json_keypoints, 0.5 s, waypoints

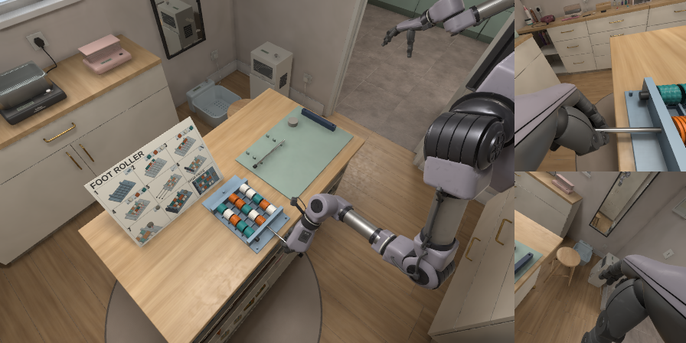R 487 -386 1201, 0 0 -100, 100 0 0, 96, tips 15 -12 123, 26 105 124, 5 106 125, -16 106 122, -40 102 103. L 243 432 872, 38 9 -92, 50 -85 13, 0, tips 14 -41 124, 21 -52 125, 5 -51 124, -11 -41 60, -27 -39 55. Base. Camera 11 747 1837, 45 -37 -81, -63 -78 0
{"right": {"points": [487.0, -386.0, 1320.7, 429.1, -386.0, 1200.7, 545.1, -386.0, 1200.7], "thumb": [15.0, -12.1, 123.1], "index": [25.9, 105.4, 124.4], "middle": [5.0, 106.3, 125.3], "ring": [-16.1, 106.2, 121.7], "little": [-39.7, 102.0, 103.2]}, "left": {"points": [196.9, 421.9, 982.4, 248.1, 424.0, 873.4, 238.0, 441.0, 870.9], "thumb": [14.4, -40.5, 124.0], "index": [20.8, -51.6, 125.4], "middle": [5.0, -51.0, 124.0], "ring": [-11.5, -40.9, 60.5], "little": [-27.5, -39.2, 54.7]}, "base": [0.0, 0.0, 0.000]}

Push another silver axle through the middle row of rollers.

{"right": {"points": [487.1, -386.0, 1320.9, 429.2, -386.0, 1200.9, 545.2, -386.0, 1200.9], "thumb": [15.0, -12.0, 123.1]}, "left": {"points": [221.6, 423.9, 982.1, 273.5, 426.6, 873.4, 263.3, 443.7, 870.9], "thumb": [15.3, -44.4, 123.1], "index": [20.8, -48.3, 124.3], "middle": [5.0, -51.4, 124.3], "ring": [-11.6, -40.8, 60.6], "little": [-27.5, -39.1, 54.7]}, "base": [-0.1, 0.0, 0.000]}
